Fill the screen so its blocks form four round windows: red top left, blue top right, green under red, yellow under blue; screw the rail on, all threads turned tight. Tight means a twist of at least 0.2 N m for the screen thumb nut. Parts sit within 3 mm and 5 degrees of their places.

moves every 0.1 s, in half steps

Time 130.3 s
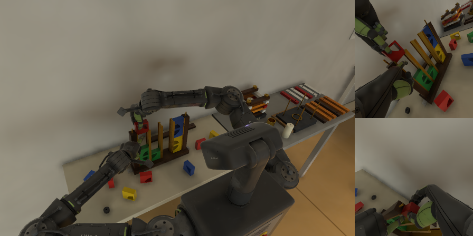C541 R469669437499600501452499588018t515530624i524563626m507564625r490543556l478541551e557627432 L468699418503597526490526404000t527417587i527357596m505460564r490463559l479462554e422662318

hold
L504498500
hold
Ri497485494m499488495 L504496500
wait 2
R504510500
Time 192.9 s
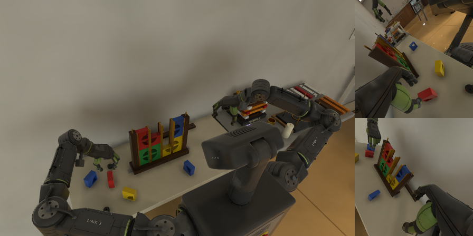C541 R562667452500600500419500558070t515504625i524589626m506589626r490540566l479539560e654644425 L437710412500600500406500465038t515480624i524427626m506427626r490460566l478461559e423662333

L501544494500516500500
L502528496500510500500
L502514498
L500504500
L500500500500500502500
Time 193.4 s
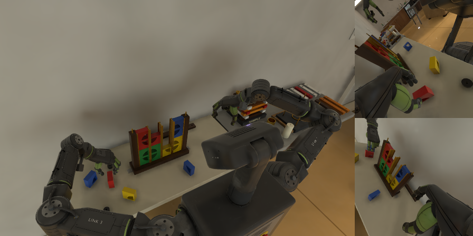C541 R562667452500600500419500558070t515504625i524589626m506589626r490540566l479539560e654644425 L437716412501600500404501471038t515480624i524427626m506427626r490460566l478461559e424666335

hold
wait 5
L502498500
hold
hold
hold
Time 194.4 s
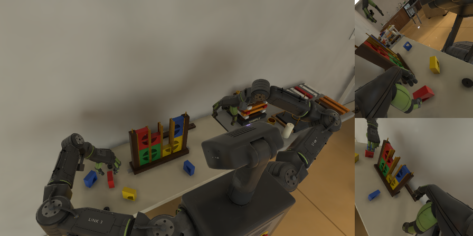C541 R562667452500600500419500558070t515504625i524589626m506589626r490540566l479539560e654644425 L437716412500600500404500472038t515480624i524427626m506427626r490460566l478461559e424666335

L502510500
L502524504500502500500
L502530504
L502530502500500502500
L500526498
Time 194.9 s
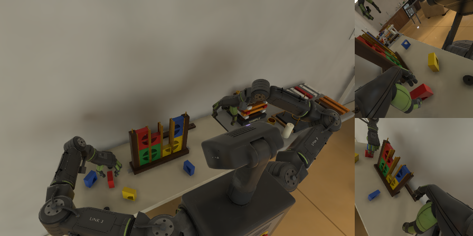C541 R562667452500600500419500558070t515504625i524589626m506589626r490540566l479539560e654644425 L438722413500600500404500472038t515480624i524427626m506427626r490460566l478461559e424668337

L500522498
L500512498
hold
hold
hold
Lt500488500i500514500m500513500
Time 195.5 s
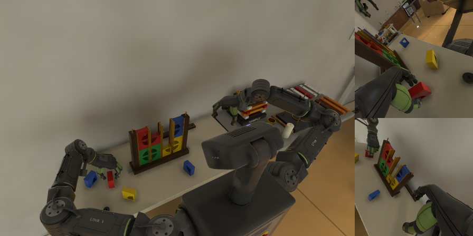C541 R562667452500600500419500558070t515504625i524589626m506589626r490540566l479539560e654644425 L438726413499600500404499472038t515480624i524427626m506427626r490460566l478461559e424670337

hold
Lt500488500i500508499m500511499
Lt501500500i500504499m500502499
Lt502489496i499507497m500505497r500500499l501500499
Lt503479492i498512496m499510495r500500497l501500497
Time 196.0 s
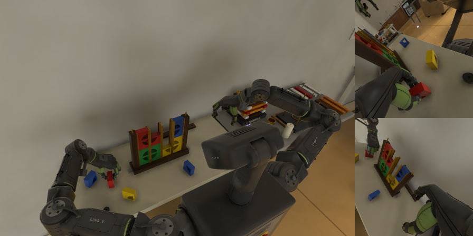C541 R562667452500600500419500558070t515504625i524589626m506589626r490540566l479539560e654644425 L437726413499600500404499472020t515472624i524438625m506437625r490460565l479461559e424670337

Lt503472489i497514495m499512494
Lt503472490m499512495r500500497
L502490498i498515495r500500497l501499497
L502474498
L502452500500498500500r500500497
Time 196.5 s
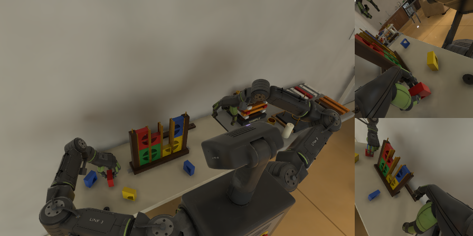C541 R562667452500600500419500558070t515504625i524589626m506589626r490540566l479539560e654644425 L438722413499600500404499472018t515471624i525438626m506437625r490460561l479460554e424669336

L502436498500494500500i497515495m500513495r500499497l500500498e495468492
L505422493502484500500
L511412491502472500500
L515412489502466500500t503474490i497514495m499512495r500499498l500499499
L519422488502464500500
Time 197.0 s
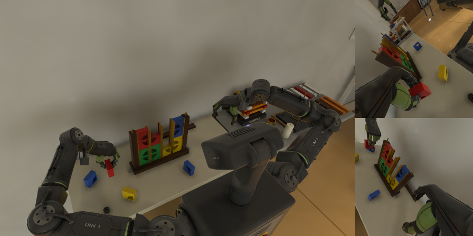C541 R562667452500600500419500558070t515504625i524589626m506589626r490540566l479539560e654644425 L440701411499600501413500451018t515471624i524438626m506438625r490459557l479460552e422661329

L521432492502462500500t503475491i498513495m500511495l500499499
L524438494502462500500m500511495r499499499l500499499
L528442495502464500500
L532444499500464502500e502470478
L537444505500464502500
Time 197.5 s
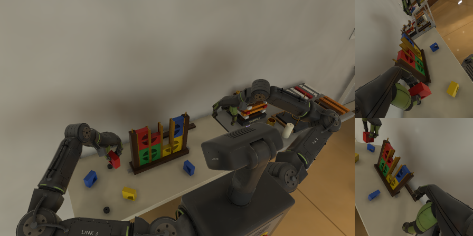C541 R562667452500600500419500558070t515504625i524589626m506589626r490540566l479539560e653644425 L447685410497600502435499424018t515471624i524438625m506438625r490458556l478458551e422654321

L539442509502464502500
L543442514502462502500
L546444518500462500500
L549446526500464500500
L551446530502464502500
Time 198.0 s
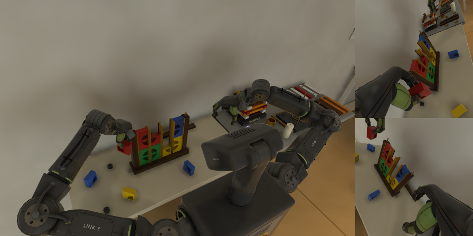C541 R562667452500600500419500558070t515504625i524589626m506589626r490540566l479539560e653644425 L460670416495600502465500406018t515471624i524438625m506438625r490458556l478458551e424645325

L551448536502462502500
L552452540500462502500
L550456544500464502500
L548458546500464504500e538438567
L546464548500462504500e546438568
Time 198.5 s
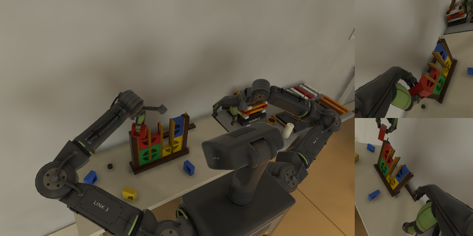C541 R562667452500600500419500558070t515504625i524589626m506589626r490540566l479539560e653644425 L473657428491600500500500400018t515471624i524438625m506438625r490458556l478458551e431631342

L545468552500462502500
L541476553500464502500
L537480553500464502500
L533494549500464502500
L530508545500464504500
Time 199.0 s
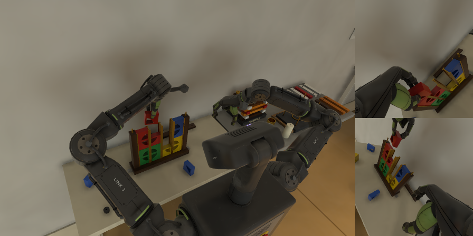C541 R562667452500600500419500558070t515504625i524589626m506589626r490540566l479539560e654644425 L484654442490599496535500406018t515471624i524438625m506438625r490458556l478458551e447620360

L521520534500470504500
L512526519500480502500
L503524506500488500500e513500513
L500514500502494500500
hold
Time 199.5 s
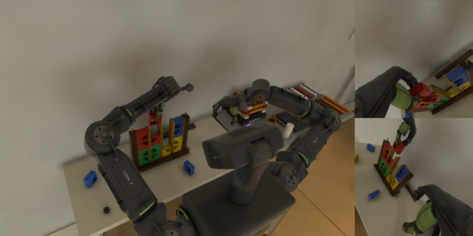C541 R562667452500600500419500558070t515504625i524589626m506589626r490540566l479539560e653644425 L487660447489599495548501412018t515471624i524438625m506438625r490458556l478458551e455619367

L502500498500500500500
hold
hold
hold
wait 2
L497498494
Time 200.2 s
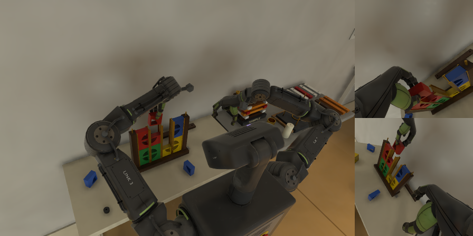C541 R562667452500600500419500558070t515504625i524589626m506589626r490540566l479539560e654644425 L487660447489599494548500412018t515471624i524438625m506438625r490458556l478458551e455619368

hold
L498496496
hold
hold
L498508498502494500500
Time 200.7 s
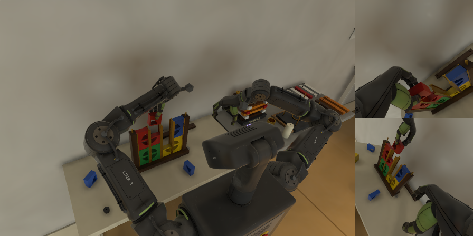C541 R562667452500600500419500558070t515504625i524589626m506589626r490540566l479539560e654644425 L487660447489599495549501413018t515471624i524438625m506438625r490458556l478458551e455619367

L496516500502490500500
L498516500502494500500
L500510500
L502506500
L504504500
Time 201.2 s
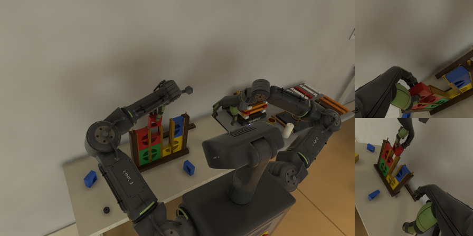C541 R562667452500600500419500558070t515504625i524589626m506589626r490540566l479539560e654644425 L487664448490599495552501415018t515471624i524438625m506438625r490458556l478458551e455620369

L500504496503498494500
L493506493507498487500
L489506491509500485500
L489506491507500487500
L493504495505500491500
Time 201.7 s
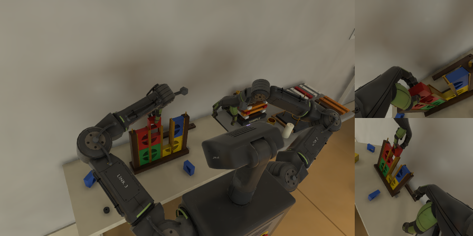C541 R562667452500600500419500558070t515504625i524589626m506589626r490540566l479539560e653644425 L485666447500600501553501415018t515471624i524438625m506437625r490458556l478458551e449623366

hold
hold
hold
hold
hold
L498514496
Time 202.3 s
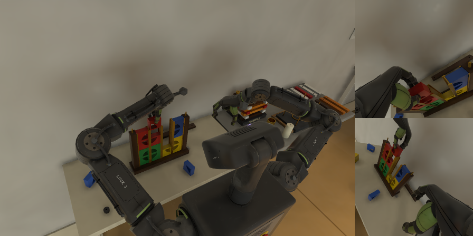C541 R562667452500600500419500558070t515504625i524589626m506589626r490540566l479539560e654644425 L485666447501600501553501415018t515471624i524438625m506437625r490458556l478458551e448624365

L498530496
L500540496
L500540498e496512504
L500534498
L500522496
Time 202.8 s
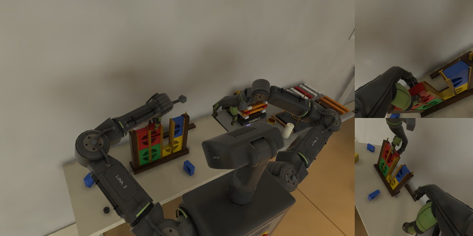C541 R562667452500600500419500558070t515504625i524589626m506589626r490540566l479539560e654644425 L485676447501600501553501415018t515471624i524438625m506437625r490458556l478458551e447627366

L500510496
hold
hold
hold
R495488494 Lt502487496i499507498m500506497
R489484489502498502500 Lt501500500i500501500m500501500
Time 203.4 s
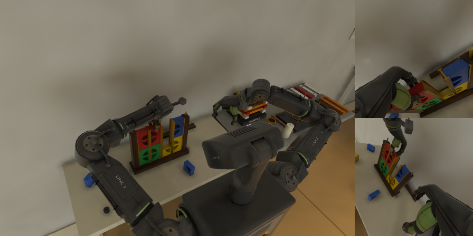C541 R562666452500600500419500558070t515504625i524589626m506589626r490540566l479539560e653643426 L485678447501600501553501415019t514471624i524438626m506437625r490458556l478458551e447628366

R476504480503492506500 Lt500502500i500498500m500498500
R461530473503488508500 L500496496t500504500i500496500m500496500
R444550477501480508500 L500480498t500508500i500489500m500490500r500501502l500501501
R428558482499474506500 L498462498t500508500i499490500m500491500r501503503l501502503
R419558487499470508500 L497452494500502500500t501504500i499493500m500494500r500501506l501502505
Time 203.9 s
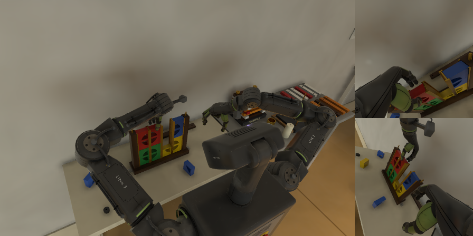C541 R549676447494600500411494545070t515504625i524589626m506589626r490540566l479539560e649643430 L485674447501600501553501415036t514479624i525428626m507428626r490459558l478460552e447627366

R415556490499470510500e449496539 L495448486500508500500i499499499r500501504
R422560483503482512500e453500534 L490460461500516500500r500500503
R435568472507498513500e461508530 L486478433500524500500t500499500m500501500r500500502l500500502
R451568464511510515500m500499500e468516525 L478504412500530500500r500500502
R465560465514518517500e468522523 L473524404502532500500r500500502l500500502
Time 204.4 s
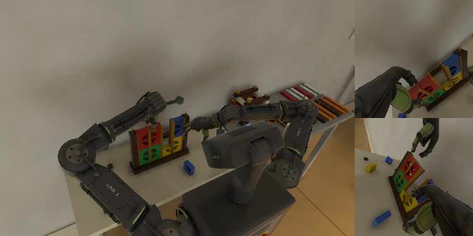C541 R530694442483599504408483535070t515504625i524589626m506589626r490540566l479539560e637644439 L482667434500600501537501407038t515480624i524427625m507427626r490460563l478461557e438626353

R474540482509516515500 L472542408500532500500r500500502
R480520502507510509500 L472554416498534500500r500500502l501500502
R489510507504506504500 L469564424498532500500e458556409
L467568429500532500500e467558407
L466572433500532500500e475560406
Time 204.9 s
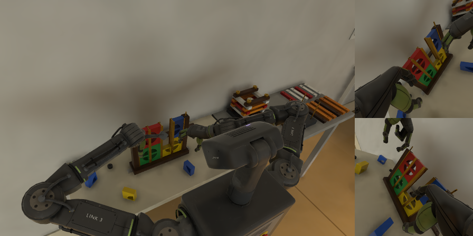C541 R525700441477597511413474542070t515504625i524589626m506589626r490540566l479539560e632648442 L473682412500600501506501400037t515480624i524427625m507427626r490460566l479461559e425640328

L464574437498530500500
L465576441498530500500
L465580445498530500500
L470584455500526500500
L477584466500520500500
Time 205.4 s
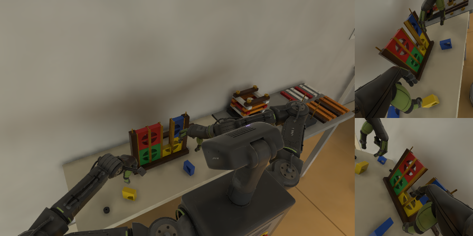C541 R525700441477597511413474542070t515504625i524589626m506589626r490540566l479539560e632648442 L463705397501600500479500402037t515480624i524427625m507427626r490460566l479461560e423656305

L486564481500514502500
L495542492500508502500
L500524496
L500510498
L502500500500500500500
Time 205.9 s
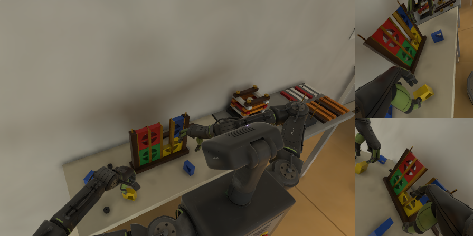C541 R525700441477597511413474542070t515504625i524589626m506589626r490540566l479539560e632648442 L461716394500600500472500404037t515479624i524427625m507427626r490460566l479461560e424659301

L502498500
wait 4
R502500502 L502498502
R504500502
hold
L502498500
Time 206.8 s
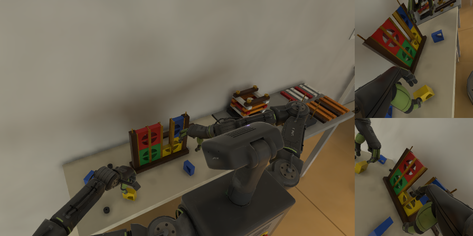C541 R526700441477597511413474542070t515504625i524589626m506589626r490540566l479539560e633648442 L462716394500600500472500404037t515479624i524427625m507427626r490460566l479461560e424659302

hold
Rt501506500i497505500m498493500r500499495l501500496
Rt502522500i497509499m498492501
Rt501520501i499512498m497491501r500499495l500499496
Rt502526497i501512498m499488498r500498496l500499498
Rt504528492i502512497m501488498
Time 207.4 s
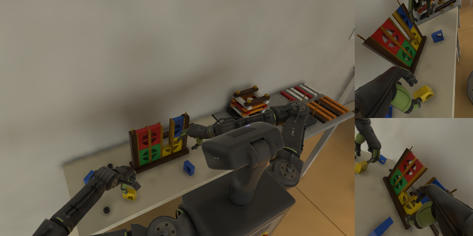C541 R526700441477597511413474542049t517526625i522601624m503578626r490538560l479538555e633648442 L462716394500600500472500404037t515480624i524427625m507427626r490460566l479461560e424659302

Rt504527490i502512496m501489497
Rt504525487i501512495m501489496
Rt504523484i501511495m500489496
Rt504521482i501511494m500490495
Rt504517484i501510494m500490495
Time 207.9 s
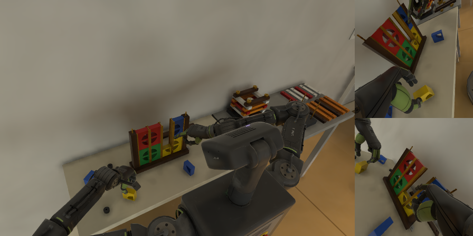C541 R526700441477597511413474542008t524566605i524619617m504559620r490537559l479538554e633648442 L462716394500600500472500404037t515480624i524427625m507427626r490460566l479461560e424659302

Rt503513487i501509494m501490494
Rt502511490i501509494m501491494
Rt502509492i501509494m500491494
Rt501505495i501507494m500492493 L502500500
Rm500492493 L500512500
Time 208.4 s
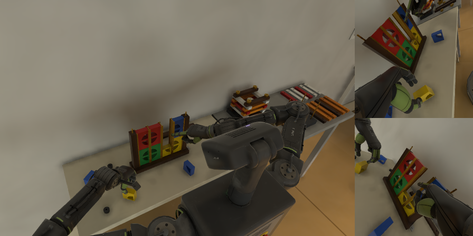C541 R526700441477597511413474542000t527583589i526634608m505545610r490537558l479538554e633648442 L462716395500600500472500404037t515480624i524427625m507427626r490460566l479461560e424659302

Ri500504496m501492492 L500524502
Ri500504496m500493492 L500530502498498502500
Rt500500499m500493492 L500530500
Ri500504496m500494492 L502528498
Rm500494491 L502524498e496502504
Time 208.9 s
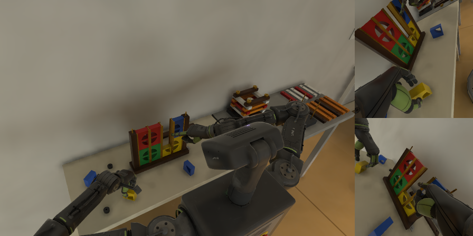C541 R526700441477597511413474542000t528583587i526634607m505533598r490537558l479538554e633648442 L461724395499600500473499404037t515479624i524427625m507427626r490460566l479461560e423661304

Rm500495491 Le500498504
Ri501504496m500495491 L500502500
Rm500497493
Ri501504496m500499494
Ri500504496m500500496 Lt500495501i500504501m500506500
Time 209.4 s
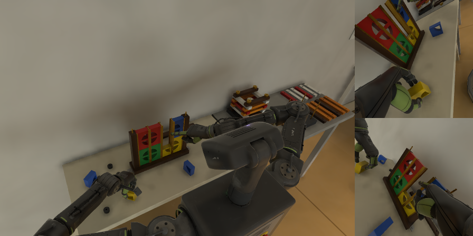C541 R526700441477597511413474542000t528583587i526639603m505527585r490537558l479538554e633648442 L461726395499600500473499404037t515480624i524427625m507427626r490460566l479461560e423661305

Ri500504496m500501496 Lt500489501i500510501m500513500
Ri500503496m500501497 Lt500488500i500511500
Ri501503496m500501497 Lt500495499i500503499m500503499
Ri501503496m500501497 Lt501487496i499505498m499505497r500500498l500500498
Rm500501497 Lt502477492i499509497m499510495r500500497
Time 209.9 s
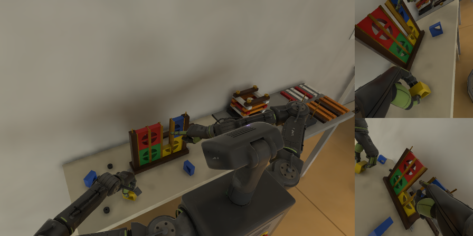C541 R526700441477597511413474542000t528583587i527641600m505529579r490537558l479538554e633648442 L461726395499600500473499404021t515471625i524435625m507436625r490460565l479461559e423661305

Rm500501497 L502494498t502473489i498513496m499514494l501500497
Ri500504496m500502497 L502480500t502474490r500500497
Rm500502497 L502464500t502474490i498514495m499515493r500500497l501499497
Ri500503496m500502497 L502446502500498500500
Ri500499500m500502497 L507430505500494500500r500500497l500500498
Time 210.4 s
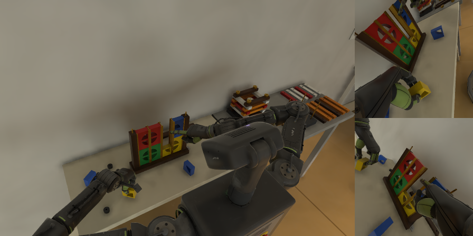C541 R525700441477597511413474542000t528583587i527645595m505531574r490537558l479538554e633648442 L461719395499600500473499404018t515469624i523436625m506436625r490460561l479460555e423659304

Rm500502497 L516414517500490498500i498514496l500500498
Rm500502497 L525406530500486498500r500499497l500500498e495464539
Rm500502497 L536408541500480496500e495456559
Rm500502497 L545414550500476496500l500499498e499452576
Rm500502497 L549422558500476496500e506446590
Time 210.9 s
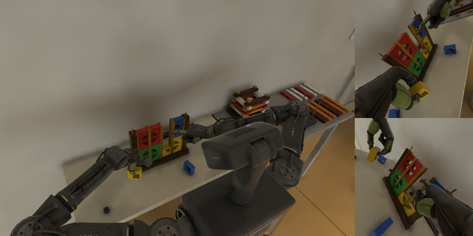C541 R525700441477597511413474542000t528583587i527643596m505535569r490537558l479538554e633648442 L469695404502600500489500401018t515469624i523436625m506437625r490459558l479460552e423649316

Rm500502498 L552426560500474496500m500514494r499499499
Rm500502498 L550426562500474496500
Rm500502498 L550426562502474496500
Rm500502498 L548426564502474496500r500499499l500499500
Rm500502498 L544428566502474496500
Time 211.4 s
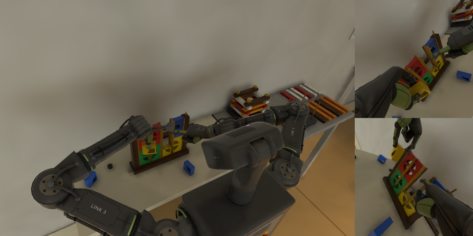C541 R526700441477597511413474542000t528583587i527643596m505538566r490537558l479538554e633648442 L483675421506600501514500401018t515469624i523436625m507436625r490458557l478459551e430634341

Rm500502498 L541432571502474496500e553446576
L539432573502474496500e559448571
L537436575502476496500e562456569
L533442577504476498500
L529460574504478498500
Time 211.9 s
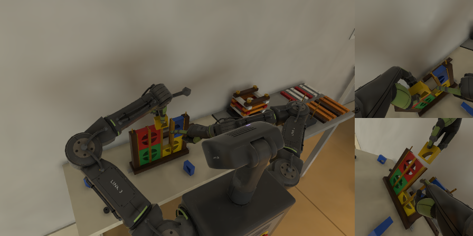C541 R526700441477597511413474542000t528583587i527643596m505540564r490537558l479538554e633648442 L494658443509600503537500407018t515469624i523436625m507436625r490458556l478458551e447621361

L524480564504480498500
L514504541502484498500
L506520518502492498500
L500518502502496500500
R498496496 L500508498502498500500
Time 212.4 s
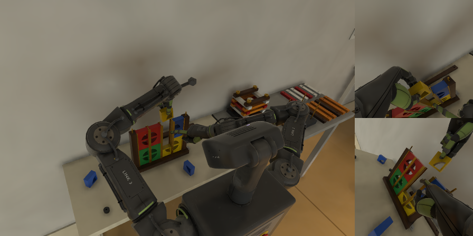C541 R526700441477597511413474542000t528583587i527643596m505540564r490537558l479538554e633648442 L498659453511599506548500412018t515469624i523436625m507436625r490458556l478458551e454621369

L500502498
hold
hold
hold
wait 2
L497496494
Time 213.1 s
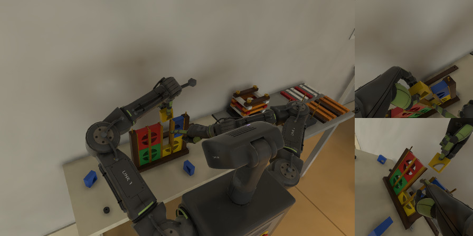C541 R526700441477597511413474542000t528583587i527643596m505540564r490537558l479538554e633648442 L498660453511599506548500412018t515469624i523436625m507436625r490458556l478458551e454621370

hold
hold
hold
R490498503 L498510496502502500500
R481498508 L498522496504506498500
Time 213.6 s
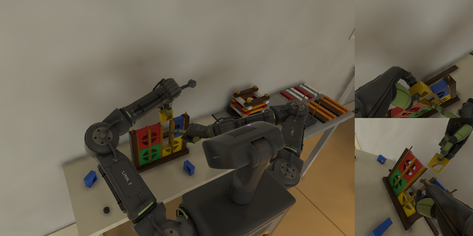C541 R525700442477597511413474542000t528583587i527643596m505540564r490537558l479538554e632648442 L498661453511599507547501412018t515469624i523436625m507436625r490458556l478458551e454622369

R475498512 L498520498
R475498514 L498512498
R479496514 L497506494e500498498
R485496511 L495504494500500502500
R493496507 L500502496497500506500
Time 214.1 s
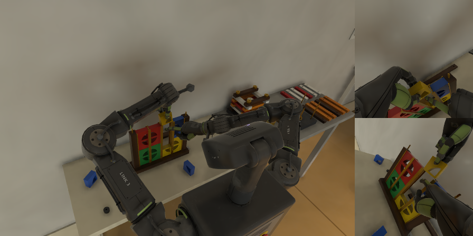C541 R519700446477597511413474542000t528583587i527643596m505540564r490537558l479538554e627648445 L497665453511599507546501411018t515469624i523436625m507436625r490458556l478458551e452623368

R496498500 L504506500493500511500
L508508503493500513500
L508506501493500513500
L506502499497500508500
L502500498498500504500
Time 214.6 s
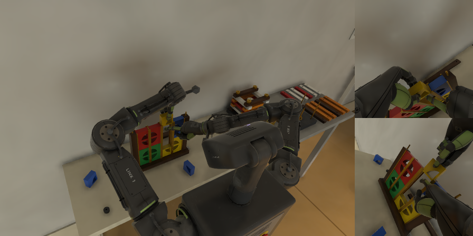C541 R519700446477597511413474542000t528583587i527643596m505540564r490537558l479538554e626648445 L499667454501600502546501411018t515469624i523436625m507436625r490458556l478458551e457622372

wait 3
Lt501474490r500499499
hold
hold
R498498496
hold
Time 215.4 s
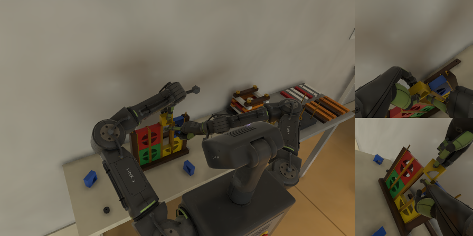C541 R519700446477597511413474542000t528583587i527643596m505540564r490537558l479538554e626648445 L499667454501600501546501411018t515469624i523436625m507436625r490457556l478458551e457622373

hold
hold
L500510496
L500524496
L500526496
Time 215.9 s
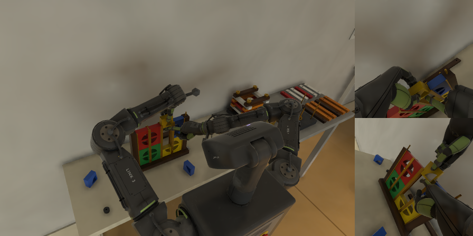C541 R519700446477597511413474542000t528583587i527643596m505540564r490537558l479538554e626648445 L499670453501600501546501411018t515469624i523436625m507436625r490457556l478458551e457623373

L500522496
Ri500500501 L500512496
Ri499500501
Ri498501500
Ri498504495
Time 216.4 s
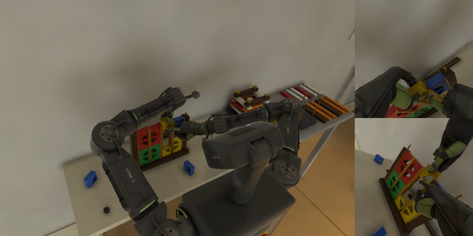C541 R519700446477597511413475542000t528583587i527641600m505540564r490537558l479538554e626648445 L499672453501600501546501411018t515469624i523436625m507436625r490457556l478458551e456624373

R500496498i498506492 Lt501480494i499510497m499512496
Ri497504495 Lt500493498i500504499m500504499
Ri498506493 Lt500501500i500499500m500499500
Ri499507491 Lt500503500i500497500m500497500
Ri500506493 Lt500505500i499495500m500495500
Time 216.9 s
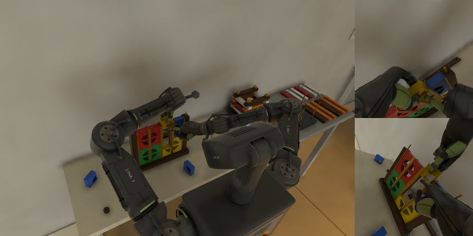C541 R519700446477597511413474542000t528583587i526645594m505540564r490537558l479538554e626648445 L499672453501600501546501411024t515472624i524433625m507434626r490457556l478458551e456624373

Ri501504495 Lt500510500i500491500m500491500r500502504l501502502
Ri503500500 Lt500507500m500493500l500501503
Ri504499501 Li501497500m499496500r500502507l501502506
Ri504499500 Lm499500500r500500504
Ri502498502 Lr500500503l500500503
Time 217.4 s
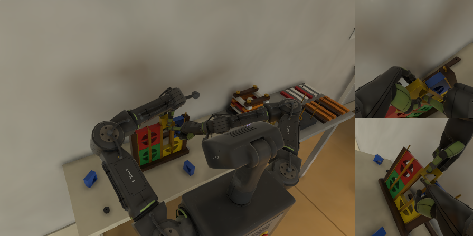C541 R519700446477597511413474542000t528583587i530646593m505540564r490537558l479538554e626648445 L499673453501600501546501411038t515480624i524427626m506427626r490459562l479461557e456625373

Ri499496505 Lr500500502l500500502
Ri495494508 Lr500500502l500500502
R500500498i494495506 L498496498r500500502
R500518498i494498502 L498482498500502500500r500500502
R500538498i499502497 L501466494500506500500
